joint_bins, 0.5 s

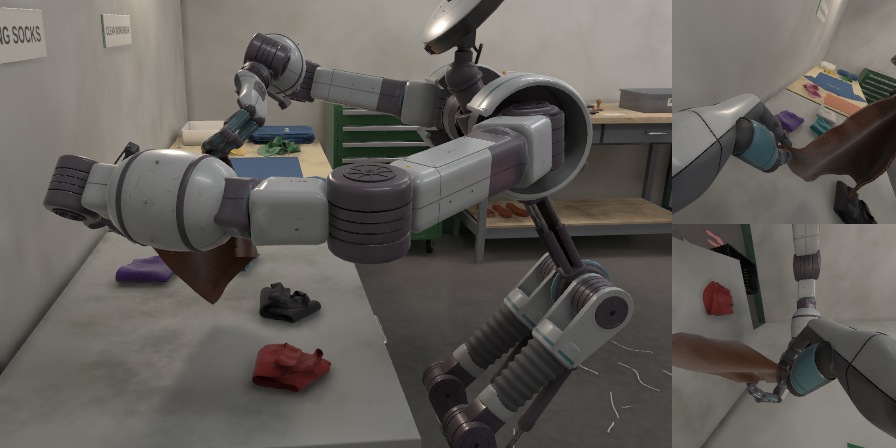R joints 127 40 -80 121 78 -46 -34, 670 91 1164, 71 22 -66, -29 96 0, 0, tips 22 51 152, 30 72 154, 6 68 152. L joints 114 45 -83 71 139 -73 -17, 796 171 1019, -55 -47 -69, -65 76 0, 0, tips 22 -49 152, 30 -69 154, 6 -66 153. Torso joints 392. Base. Camera 586 1332 1394, -12 -95 -30, -99 12 1

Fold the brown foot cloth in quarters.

121 117 122 143 60 118 183 0 128 128 128 128 128 128 128 128 128 138 104 128 91 113 91 83 0 128 128 128 128 128 128 128 128 128 131 128 128 128
